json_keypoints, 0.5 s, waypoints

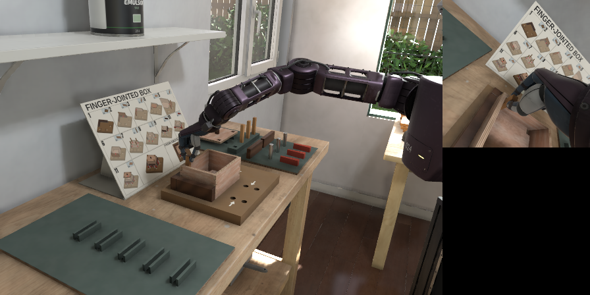R 685 -154 131, 6 1 -100, 87 -49 5, 3, tips 13 27 104, 13 48 106, 5 38 53, -9 36 47, -18 35 42. Base. Camera 614 817 549, -2 -93 -37, -100 0 5
{"arm": {"points": [678.5, -154.5, 251.2, 675.3, -148.1, 130.8, 695.6, -159.6, 131.9], "thumb": [13.2, 26.8, 104.1], "index": [13.5, 47.9, 105.6], "middle": [5.5, 37.9, 52.7], "ring": [-8.5, 36.0, 46.9], "little": [-18.2, 34.8, 42.5]}, "base": [0.0, 0.0, 0.000]}

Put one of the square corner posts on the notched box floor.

{"arm": {"points": [681.6, -153.2, 242.1, 677.3, -148.2, 121.8, 695.0, -158.3, 122.5], "thumb": [14.4, 42.0, 98.7], "index": [15.7, 32.1, 99.7], "middle": [5.5, 37.9, 52.6], "ring": [-8.8, 35.4, 46.8], "little": [-17.9, 34.8, 42.4]}, "base": [-0.1, -0.1, 0.000]}
